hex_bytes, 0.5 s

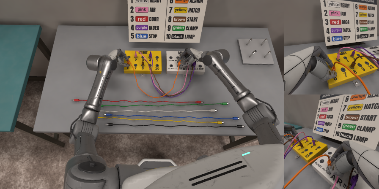R 216 979 616, -56 81 -18, -31 -1 95, 5, tips 16 35 134, 17 66 135, 7 47 77, -11 44 68. L -87 977 620, 58 81 -3, -2 -2 -100, 4, tips 16 -36 135, 18 -64 136, 7 -48 68, -11 -47 60. Base. Camera 1040, 0 92 40, 100 0 0

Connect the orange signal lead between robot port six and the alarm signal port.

7FD7FF8058077FB805E277FE7F17FD8008008007FB7FD82B8008008008018047FD800800800E537ED8508017EC7AE7FF80280886380081984E800800800
